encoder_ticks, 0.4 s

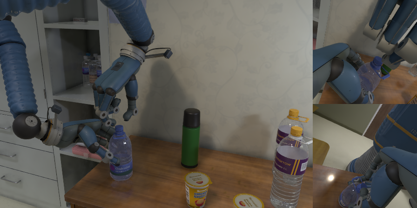R joints 108 13 42 62 149 96 29, 652 -220 213, -1 0 -100, -100 2 1, 20, tips 30 43 176, 31 107 178, 10 70 119, -18 65 106. L joints 95 -9 41 100 12 69 24, 650 -216 95, 37 -73 -57, -89 -46 0, 71, tips 26 -26 198, 37 -123 200, 7 -123 200, -22 -116 194. Torso joints 204. Camera 74 -879 583, 72 61 -33, 65 -76 1
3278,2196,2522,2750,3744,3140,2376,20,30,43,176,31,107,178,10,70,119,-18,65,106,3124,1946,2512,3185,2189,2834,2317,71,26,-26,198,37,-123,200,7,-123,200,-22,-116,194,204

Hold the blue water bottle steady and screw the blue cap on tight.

3278,2196,2521,2750,3744,3140,2375,88,28,-1,199,37,156,200,9,121,188,-18,65,106,3124,1946,2512,3185,2189,2834,2317,57,26,-48,195,37,-112,198,8,-115,199,-22,-115,194,204
